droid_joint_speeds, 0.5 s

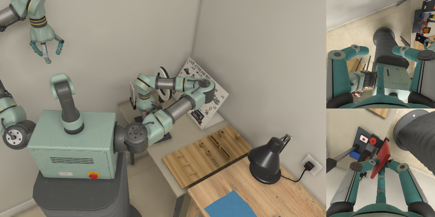R joints 104 54 -103 136 -121 104 114, 357 -245 299, 3 -7 -100, -41 91 -7, 4, tips 0 -13 147, 6 6 145, -7 6 144. L joints 140 34 -91 93 -104 147 -37, 363 171 650, -1 0 -100, 69 -72 -1, 59, tips 0 38 139, 32 -19 139, -32 -19 139. Torso joints 496. Base. Camera -556 -273 1340, 68 -4 -73, 0 -100 6

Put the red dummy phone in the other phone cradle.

[-0.10, 0.00, -0.04, 0.00, -0.10, -0.06, 0.04, 1.00, 0.000, 0.000, 0.000, 0.000, 0.000, 0.000, 0.000, 0.000, 0.000, 0.00, 0.00, 0.00, 0.00, 0.00, 0.00, 0.00, 0.58, 0.000, 0.000, 0.000, 0.000, 0.000, 0.000, 0.000, 0.000, 0.000, 0.000, 0.000, 0.000, 0.000]
